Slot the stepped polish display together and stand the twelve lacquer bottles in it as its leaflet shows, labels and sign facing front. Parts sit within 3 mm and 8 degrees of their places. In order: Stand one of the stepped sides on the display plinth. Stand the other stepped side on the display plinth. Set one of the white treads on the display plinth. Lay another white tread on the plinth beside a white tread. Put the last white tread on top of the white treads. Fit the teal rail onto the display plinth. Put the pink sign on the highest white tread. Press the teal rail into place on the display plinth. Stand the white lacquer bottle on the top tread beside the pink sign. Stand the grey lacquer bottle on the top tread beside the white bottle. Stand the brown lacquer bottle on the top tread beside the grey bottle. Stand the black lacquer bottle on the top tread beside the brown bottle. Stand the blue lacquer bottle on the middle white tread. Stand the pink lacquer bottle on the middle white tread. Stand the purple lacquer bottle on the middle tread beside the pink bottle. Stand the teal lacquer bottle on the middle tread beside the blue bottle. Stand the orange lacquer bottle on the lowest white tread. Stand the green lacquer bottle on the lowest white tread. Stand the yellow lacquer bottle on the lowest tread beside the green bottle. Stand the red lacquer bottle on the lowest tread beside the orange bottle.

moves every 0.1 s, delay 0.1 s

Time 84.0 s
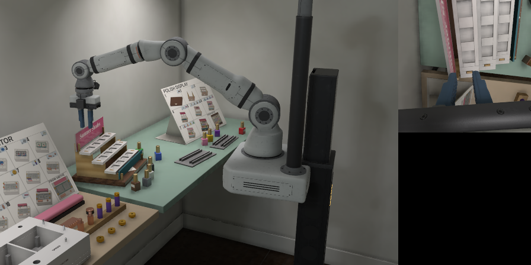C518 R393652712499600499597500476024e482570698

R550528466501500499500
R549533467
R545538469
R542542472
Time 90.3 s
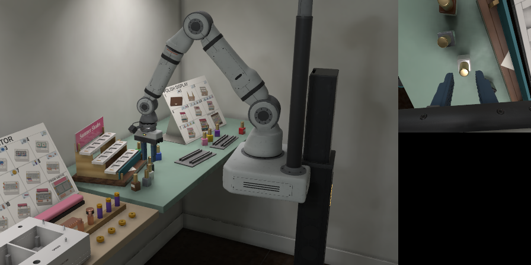C518 R452685710500600500416500554034e502549699

R495483535500493500500
R492490552500490500500
R492497562500488500500
R491504566500486500500
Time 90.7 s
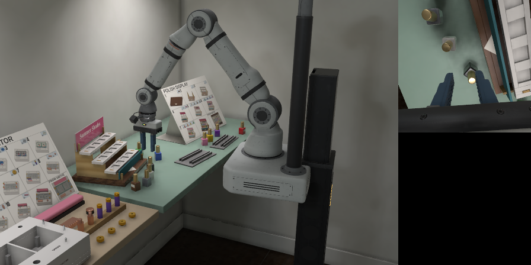C518 R450679726500600500410500544034e506547704

R491508565501486500500
R492514560501487500500
R493520551501490500500
R495527533500494500500
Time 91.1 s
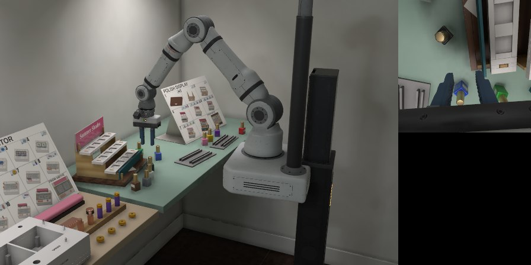C518 R447683751500600500404500527034e503554718

R497530515
R500526503
R500519500
R500510500
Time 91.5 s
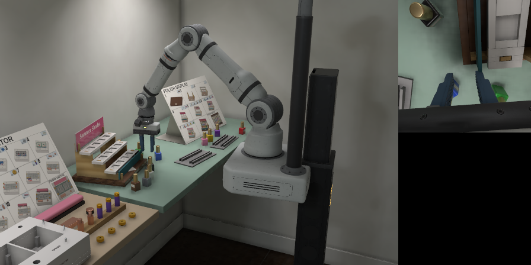C518 R446694757500600500403501523034e498563726

R500504500
hold
hold
hold
